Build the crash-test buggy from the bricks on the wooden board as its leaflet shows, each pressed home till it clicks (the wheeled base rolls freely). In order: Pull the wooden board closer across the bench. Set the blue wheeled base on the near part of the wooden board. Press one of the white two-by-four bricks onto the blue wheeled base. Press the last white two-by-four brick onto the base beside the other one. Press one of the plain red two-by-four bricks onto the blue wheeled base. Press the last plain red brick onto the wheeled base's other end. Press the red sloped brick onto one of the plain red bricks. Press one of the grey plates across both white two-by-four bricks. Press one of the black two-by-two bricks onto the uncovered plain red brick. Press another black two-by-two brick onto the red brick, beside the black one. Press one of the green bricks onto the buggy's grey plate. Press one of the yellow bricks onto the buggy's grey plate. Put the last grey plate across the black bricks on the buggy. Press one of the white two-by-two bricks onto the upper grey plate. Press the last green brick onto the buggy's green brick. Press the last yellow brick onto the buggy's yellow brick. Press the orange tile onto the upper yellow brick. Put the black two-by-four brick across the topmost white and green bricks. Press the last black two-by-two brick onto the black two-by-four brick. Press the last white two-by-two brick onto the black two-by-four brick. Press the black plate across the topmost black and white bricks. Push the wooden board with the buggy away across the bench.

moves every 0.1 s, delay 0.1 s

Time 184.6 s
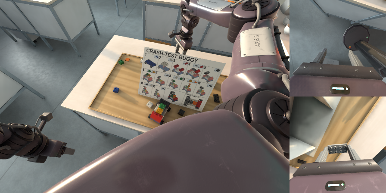C560 R555627401499600499472500596063e571542330 L416631259500600500599500485074e375533205 E470559

R484452507500510499500e463476505
R479452503500510500500e464474502
R474454497500510500500e470472498
R470460490500511499500e479472494
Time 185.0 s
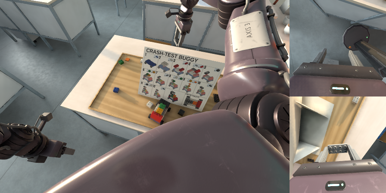C560 R547606405499600499486501599063e558531332 L416631259500600500599500485074e375533205 E470559

R466466484500512500500e486474492
R463473478500511500500e493477491
R461479473500511500500e496480492
R460486470499510500500e499485492
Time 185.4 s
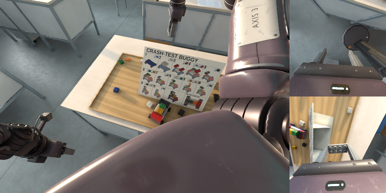C560 R533590400500600500503500600063e555518328 L416631259500600500599500485074e375533205 E470559

R460491468499509500500e499490495
R460496467500509500500e499491495
R461500465500509501500e498492496
R463504463500510501500e498496498
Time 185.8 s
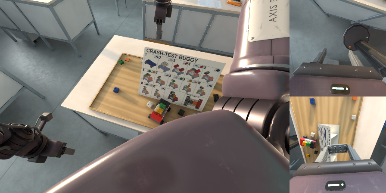C560 R515586387500600500518500598063e556512325 L416631259500600500599500485074e375533205 E470559

R467509462499511500500e498502501
R471517462499512501500e500507504
R476523462500512501500
R483529462500512500500
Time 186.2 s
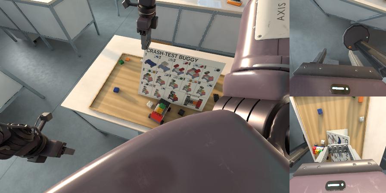C560 R500591371500600500534500594063e558511325 L416631259500600500599500485074e376533205 E470559

R489534464499511500500
R496538466499511501500
R501540469500510501500e508517506
R506541472500509501500e507518506
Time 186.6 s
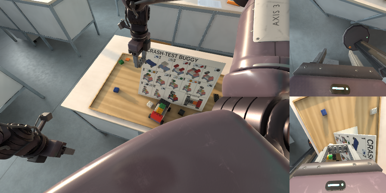C560 R494605356500600499550500587063e561518327 L416631259500600500599500485074e376533205 E470559

R509541475500509500500e508523507
R510536479500508500500e507521506
R510530484500506500500
R508521489
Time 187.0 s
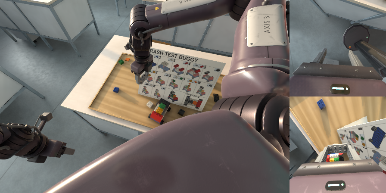C560 R497623345500600500561500579063e565527330 L416631259500600500599500485074e375533205 E470559

R506513492500502500500
R503505496
hold
hold
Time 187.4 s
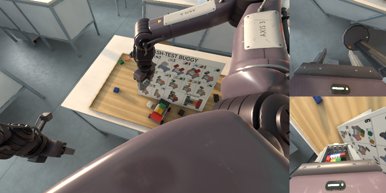C560 R499630342500600500564500577063e566530330 L416631259500600500599500485074e375533205 E470559

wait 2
R501500500
hold
R501500500
hold
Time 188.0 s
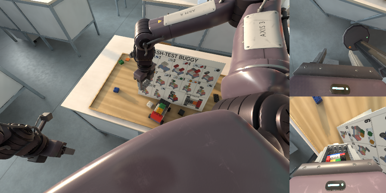C560 R499630342500600500564500577063e566531330 L416631259500600500599500485074e375533205 E470559

hold
hold
E508499
E530498
E562496
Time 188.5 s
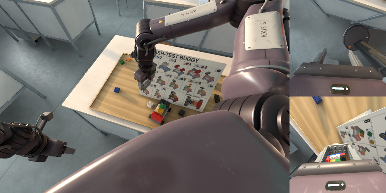C560 R502630342500600500565500576063e568531329 L417631261500600500599500483074e375533207 E471559

E595495
E620493
E632493
E630493
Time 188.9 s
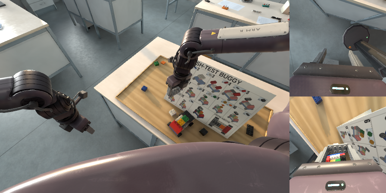C559 R547631331500600500590500543063e603531293 L436631291500600500583500445074e377533259 E494557

E613494
E584495
hold
hold
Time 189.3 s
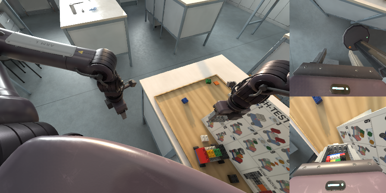C557 R588631298500600500600500498063e620532238 L471632312500600500549500413074e404534310 E521556

hold
hold
hold
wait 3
B501503495
